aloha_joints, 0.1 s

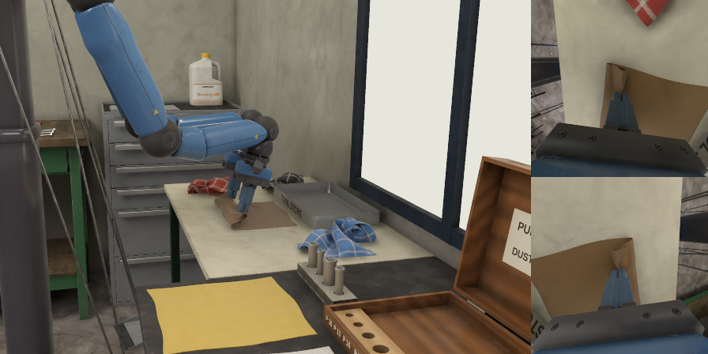R joints -23 19 76 7 -109 -64, 455 -29 845, -27 1 -96, -96 3 27, 2. L joints -12 15 82 4 -112 -78, 457 122 845, -27 0 -96, 96 -2 -27, 2. Torso joints 736. Base. Camera 80 -1522 1289, 27 93 -23, 96 -28 1
[-0.210, 0.260, 1.430, 0.064, -1.960, -1.366, 0.02, -0.401, 0.332, 1.327, 0.119, -1.904, -1.114, 0.02, 0.736, 0.000, 0.000, 0.000]

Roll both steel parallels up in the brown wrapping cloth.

[-0.208, 0.260, 1.428, 0.064, -1.950, -1.370, 0.04, -0.400, 0.334, 1.323, 0.118, -1.903, -1.115, 0.05, 0.736, 0.000, 0.000, 0.000]
